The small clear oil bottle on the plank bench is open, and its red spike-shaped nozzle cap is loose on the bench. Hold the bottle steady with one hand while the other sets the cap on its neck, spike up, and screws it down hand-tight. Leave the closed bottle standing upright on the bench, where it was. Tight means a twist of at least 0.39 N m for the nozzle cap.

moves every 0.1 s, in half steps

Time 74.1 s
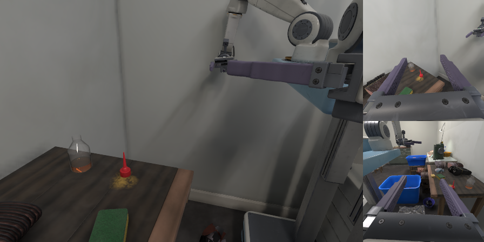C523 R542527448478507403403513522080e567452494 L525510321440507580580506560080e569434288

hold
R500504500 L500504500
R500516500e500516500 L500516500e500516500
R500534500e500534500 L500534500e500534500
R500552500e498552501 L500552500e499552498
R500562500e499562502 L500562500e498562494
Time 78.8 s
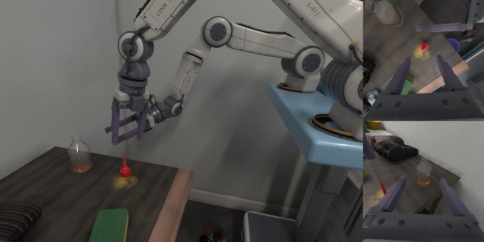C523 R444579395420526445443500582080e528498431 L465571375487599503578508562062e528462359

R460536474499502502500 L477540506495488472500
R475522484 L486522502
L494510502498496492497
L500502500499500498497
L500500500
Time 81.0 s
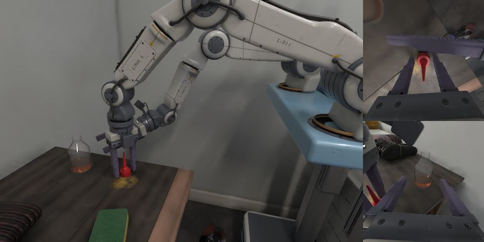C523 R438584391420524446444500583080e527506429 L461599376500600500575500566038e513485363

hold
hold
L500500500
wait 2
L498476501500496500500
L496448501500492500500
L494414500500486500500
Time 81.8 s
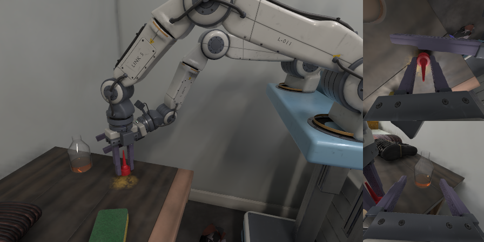C523 R438584391420524446444500583080e527506429 L461596376500600500574500567030e514483363

L494392500500480500500
L492378500500476500500
L490372501500476500500
L478376502500474500500
L462386504500472500500
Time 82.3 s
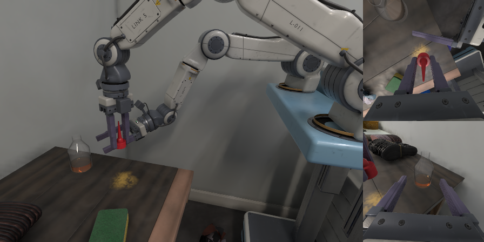C523 R438584391420524446444500583080e527506429 L459575377500600500564500577030e521471361

L433416506499472498500
L411446510499472498500
L411476508500476500500
L424492508500482500500
L452500505
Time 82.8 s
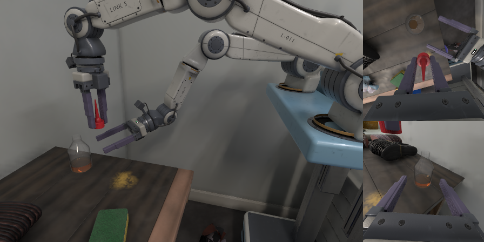C523 R438584391420524446444500583080e527506429 L444560378500600500547500588030e514484362

L476502502500494500500
hold
L498500501
hold
hold
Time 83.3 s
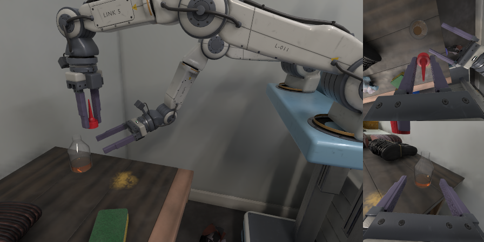C523 R438584391420524446444500583080e527506429 L440560378500600500545500589030e511490362

hold
R480506487
R460512474
R436518457
R429518453
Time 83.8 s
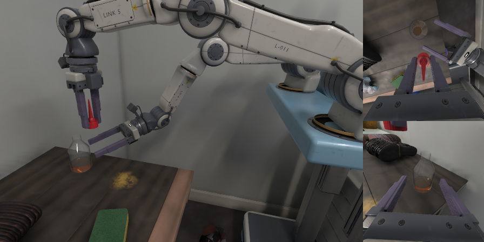C523 R431586387420524445444500583080e527511427 L440560379500600500545500589030e511490362

R432518454
R441516460500500500494
R457512472
R470508481
hold
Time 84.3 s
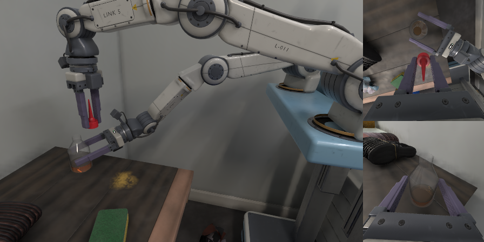C523 R421589380420525445444500583074e528526423 L440560379500600500545500589030e511490362

hold
hold
R500500500500502500476
hold
hold
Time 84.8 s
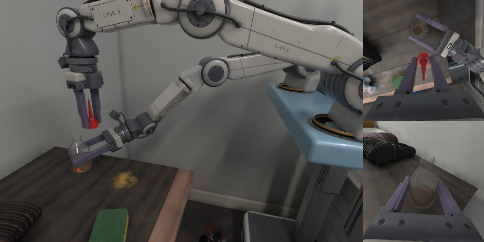C523 R420589379419524446444500583059e528527423 L440560378500600500545500589030e511490362

hold
hold
hold
R517488495 L500506500
R537478490 L500514500
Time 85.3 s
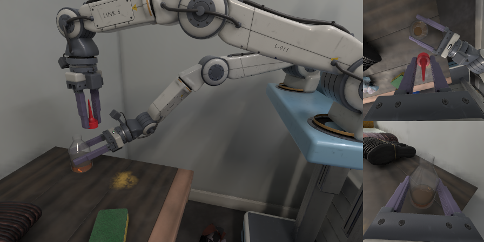C523 R422589379419525446444500583059e528526422 L440561379500600500545500589030e511490362

R561478481 L502520499
R575488479 L502522499
R571508480 L500522500
R554518485 L500522500
R531518492 L500520500
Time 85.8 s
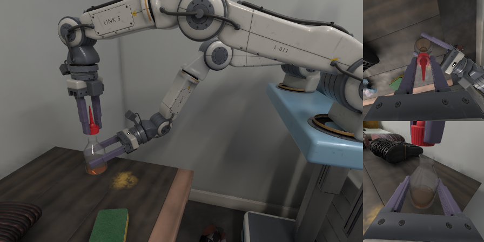C523 R435588376419525446445500583059e528513419 L440565378500600500545500589030e511491362

R514510496 L500520500
L500514500
hold
hold
hold
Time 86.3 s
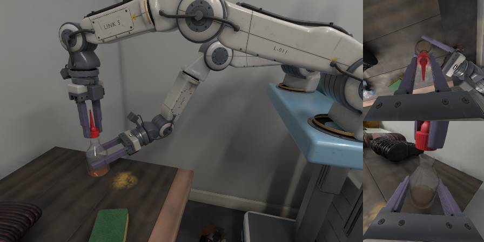C523 R436589375419524446444500583059e528513418 L440568378500600500545500589030e511492362

L501506502
L499512504
L499520504
L499524504
L499524502
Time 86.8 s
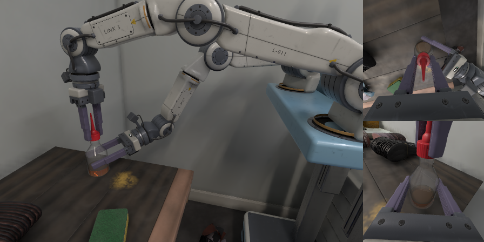C523 R436589375419524446444500583059e528513418 L440571379500600500545500589030e510493363

L500524500
L500516500
hold
L500502500
hold
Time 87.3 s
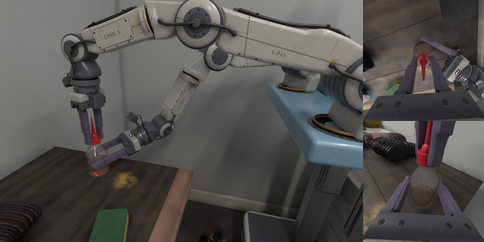C523 R436589375419524446444500583059e528513418 L440573379500600500545500589030e510495363

hold
L500502500501544502500
L500502500501588502500
L500502500500622500500
L500502500500632500500
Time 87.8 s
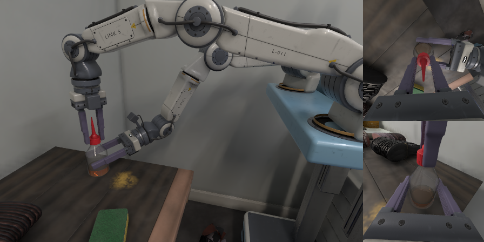C523 R436589375419524446445500583059e528513418 L440573379500600500580500559030e510494363

L500502500500634500500
L500502500500636500500
L500502500500636500500
L500502500500636500500
L500502500500636500500
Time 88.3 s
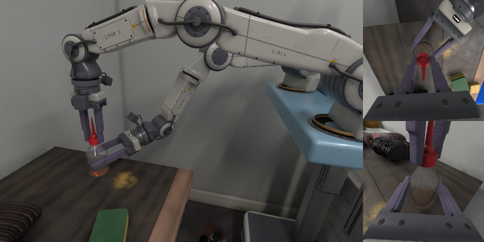C523 R436589375419524446444500583059e528513418 L440574379500600500595500467030e510494363

L500502500500636500500
L500502500500636500500
L500502500500636500500
L500502500500636500500
L500502500500638500500
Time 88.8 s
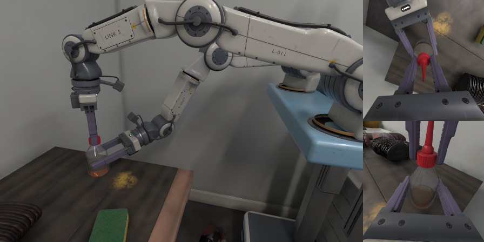C523 R436589375419524446444500583059e528513418 L440574379500600500526500404030e510494363

L500502500500638500500
L500502500500636500500
L500502500500636500500
L500502500500636500500
L500502500500636500500
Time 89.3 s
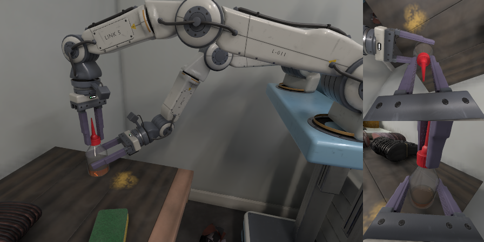C523 R436589375419525446445500583059e528513418 L440574379500600500435500424030e510494363

L500502500500636500500
L500502500500636500500
L500502500500636500500
L500502500498636501500
L500502500498636501500
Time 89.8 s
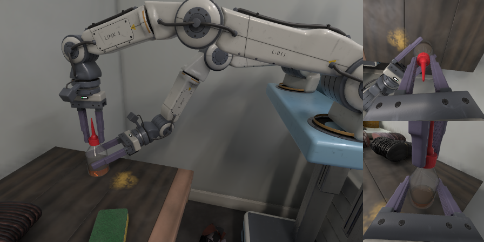C523 R436589375419525446445500583059e528513418 L440574379500600500401500511030e510495363

L500502500500636500500
L500502500500636500500
L500502500500636500500
L500502500500636500500
L500502500500638500500
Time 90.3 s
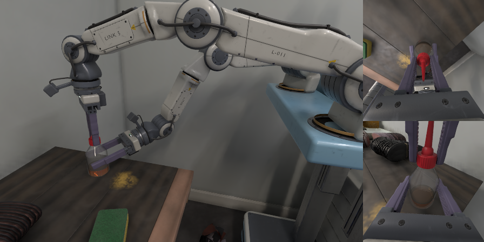C523 R436589375419524446444500583059e528513418 L440574379500600500453500588030e510495363

L500502500500630500510
L500502500500594500500
hold
hold
L500498500500496500500
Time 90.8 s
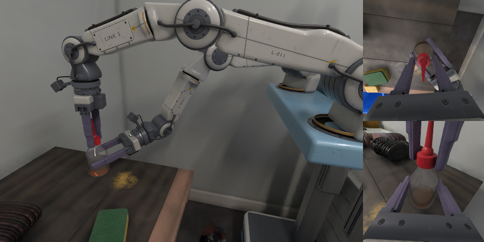C523 R436589375419524446444500583059e528513418 L440575379500600500502500600040e510495363

L500498500500454500500
L500498500500410500500
L500498500501374502500
L500498500501360502500
L500496500500356500500
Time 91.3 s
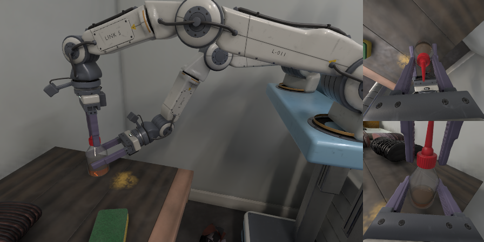C523 R436589375419524446444500583059e528513418 L440574379500600500437499578040e510494363

L500498500500362500500
L500498500499400498500
hold
L500500500500480500500
L500500500500496500480
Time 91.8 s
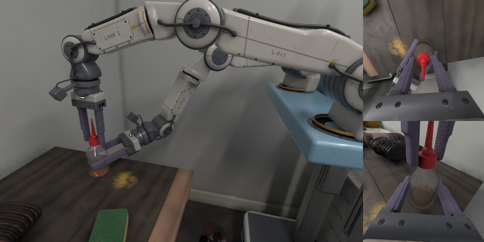C523 R436589375419524446444500583059e528513418 L440574379500600500406500534034e510495363

hold
hold
hold
L500500500500506500500
L500500500500542500500
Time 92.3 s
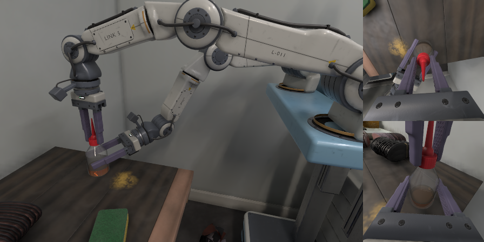C523 R436589375419524446445500583059e528513418 L440574379500600500407500536030e510495363

L500500500500582500500
L500500500500614500500
L500500500500624500500
R502500499500498500500 L500500500500614500500
L500500500500594500500
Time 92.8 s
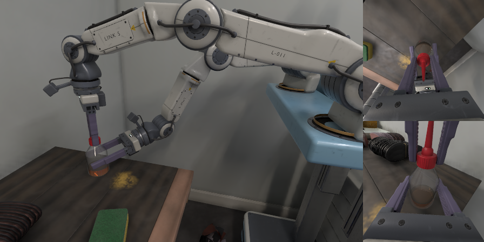C523 R436589376418524448446500584059e528513418 L440574379500600500449500586031e510495363

L502500499500562500500
L502498499500534500500
hold
hold
hold
